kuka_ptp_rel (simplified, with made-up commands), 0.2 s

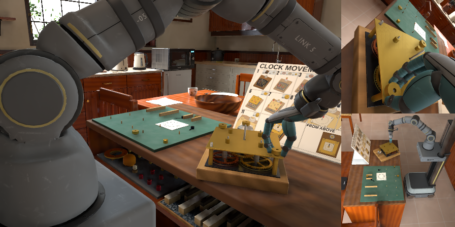R joints 19 48 -12 74 45 77 -124, 513 -114 97, -1 0 -100, 20 98 0, 16, tips 10 23 104, 19 51 105, 6 53 105. Torso joints 594. Base. Camera -28 -344 323, 65 71 -26, 74 -67 1

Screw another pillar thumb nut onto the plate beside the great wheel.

PTP_REL {A1 -0.16, A2 -0.53, A3 -0.12, A4 0.81, A5 0.27, A6 -0.88, A7 0.88}
GRIP(0.8)
